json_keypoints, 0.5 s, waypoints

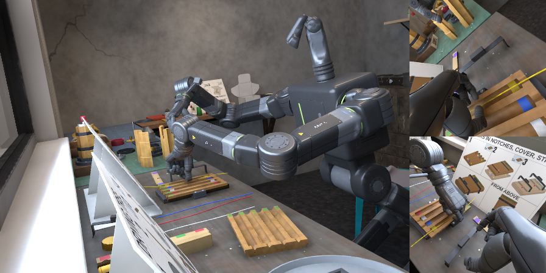R 506 -244 152, -18 38 -91, 90 43 0, 35, tips 15 12 124, 15 81 125, 6 43 74, -10 40 66, -21 39 59. L 560 -92 22, 3 1 -100, -14 99 0, 4, tips 18 -33 106, 18 -61 108, 6 -44 73, -10 -41 63, -21 -39 59. Base. Camera 793 1083 390, -26 -95 -18, -95 28 -12
{"right": {"points": [527.3, -289.9, 260.7, 481.2, -255.8, 151.8, 530.9, -232.4, 151.9], "thumb": [15.2, 12.2, 124.1], "index": [15.3, 80.9, 125.4], "middle": [6.4, 43.3, 74.5], "ring": [-9.8, 40.3, 66.1], "little": [-21.3, 38.7, 59.3]}, "left": {"points": [556.3, -92.6, 141.8, 558.4, -79.9, 21.9, 561.7, -103.7, 21.8], "thumb": [17.7, -33.2, 106.3], "index": [18.3, -60.8, 107.8], "middle": [6.0, -43.6, 73.3], "ring": [-10.0, -41.0, 62.6], "little": [-21.1, -38.9, 58.9]}, "base": [0.0, 0.0, 0.000]}

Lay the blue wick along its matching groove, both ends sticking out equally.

{"right": {"points": [527.5, -289.6, 260.7, 481.1, -255.7, 151.7, 531.3, -232.0, 151.8], "thumb": [14.7, 11.5, 124.0], "index": [15.0, 81.6, 125.3], "middle": [6.4, 43.3, 73.9], "ring": [-9.9, 40.4, 66.5], "little": [-21.2, 38.7, 59.7]}, "left": {"points": [557.5, -82.9, 191.7, 561.2, -70.0, 71.9, 564.5, -94.4, 71.9], "thumb": [17.7, -32.8, 106.3], "index": [18.2, -60.7, 107.7], "middle": [5.8, -44.0, 73.8], "ring": [-9.9, -40.6, 65.2], "little": [-20.9, -39.1, 59.7]}, "base": [-0.2, -0.4, 0.000]}
